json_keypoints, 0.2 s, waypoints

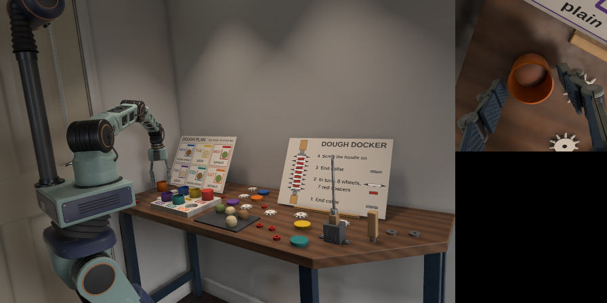R 516 488 55, 0 0 -100, 77 -64 0, 70. Base. Camera -298 -1020 472, 65 74 -17, 74 -66 -8
{"arm": {"points": [515.7, 488.0, 174.6, 481.2, 517.0, 54.6, 550.7, 459.0, 54.7]}, "base": [0.0, 0.0, 0.000]}

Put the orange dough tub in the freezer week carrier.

{"arm": {"points": [514.9, 487.6, 168.6, 489.8, 510.2, 48.5, 542.1, 465.8, 48.8]}, "base": [-0.1, -0.4, 0.000]}
